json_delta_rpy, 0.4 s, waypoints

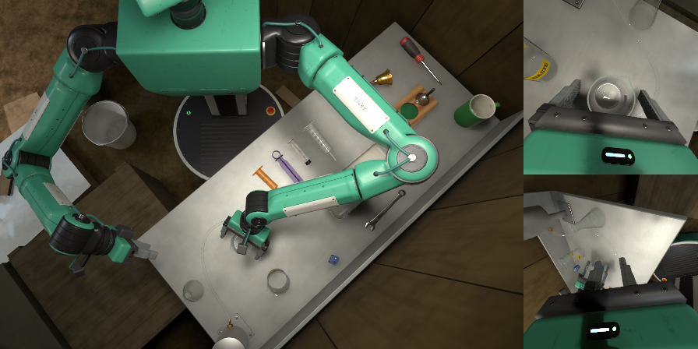R 581 -147 153, 21 56 -80, -46 -67 -58, 32. L 570 91 42, 44 -29 -85, -54 -84 0, 110. Camera 555 158 1091, -18 0 -98, 2 100 0

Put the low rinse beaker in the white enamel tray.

{"right": {"position": {"x": -0.1, "y": 0.0, "z": 0.0}}, "left": {"position": {"x": -0.4, "y": -0.3, "z": 0.3}, "grip": 0.54}}
